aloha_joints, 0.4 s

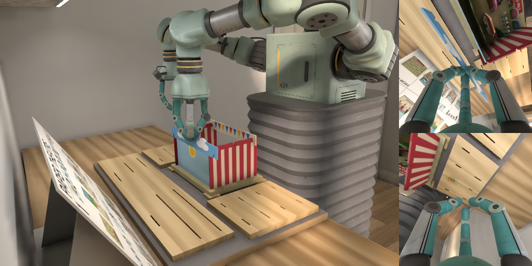R joints 116 50 -104 119 -107 105 -57, 417 -234 191, 0 0 -100, 1 -100 0, 15, tips 0 -16 147, 13 8 147, -13 7 147. L joints 115 19 -112 90 -95 91 -143, 528 77 183, 4 0 -100, -100 0 -4, 0, tips 0 9 147, 6 -5 146, -6 -5 146. Torso joints 357. Base. Camera 878 736 408, -47 -83 -28, -86 50 -4
[2.005, 0.334, -1.960, 1.568, -1.664, 1.594, -2.499, 0.00, 0.000, 0.009, 0.147, 0.006, -0.005, 0.146, -0.006, -0.005, 0.146, 2.016, 0.874, -1.821, 2.083, -1.859, 1.833, -0.994, 0.11, 0.000, -0.016, 0.147, 0.013, 0.008, 0.147, -0.013, 0.007, 0.147, 0.357, 0.000, 0.000, 0.000]

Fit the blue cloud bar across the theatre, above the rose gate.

[2.064, 0.257, -1.877, 1.756, -1.601, 1.588, -2.238, 0.00, 0.000, -0.005, 0.139, -0.006, 0.006, 0.137, 0.007, 0.007, 0.136, 2.019, 0.873, -1.820, 2.081, -1.857, 1.836, -0.997, 0.11, 0.000, -0.015, 0.147, 0.014, 0.008, 0.147, -0.014, 0.007, 0.147, 0.356, 0.000, 0.000, 0.000]
